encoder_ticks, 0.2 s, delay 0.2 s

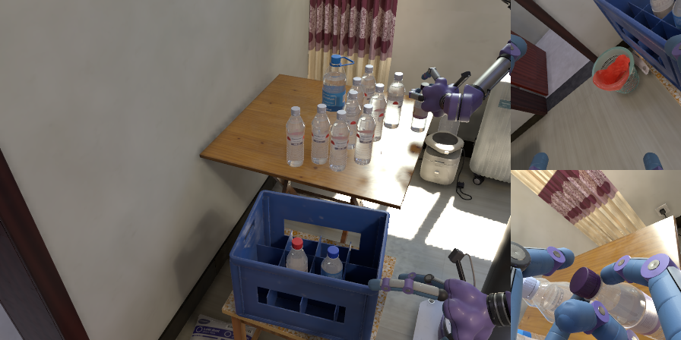R joints -62 25 128 3 -139 -4, 38 -575 861, -20 -94 -26, 5 25 -97, 2, tips 0 -47 179, 21 0 173, 0 -26 113, -23 0 173. L joints -2 20 99 75 -60 61, 638 238 836, 66 -52 -54, -60 -80 2, 195, tips 0 110 179, 110 0 179, 0 -110 179, -110 0 179. Camera 1063 704 1674, -21 -77 -60, -95 30 -5
1346,2334,3509,2081,471,2006,2,0,-47,179,21,0,173,0,-26,113,-23,0,173,2028,2276,3171,2896,1364,2741,195,0,110,179,110,0,179,0,-110,179,-110,0,179

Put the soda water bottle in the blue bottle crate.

1345,2330,3512,2076,457,2009,2,0,-47,179,6,0,164,0,-26,114,-9,1,165,2028,2276,3171,2896,1365,2741,195,0,110,179,110,0,179,0,-110,179,-110,0,179
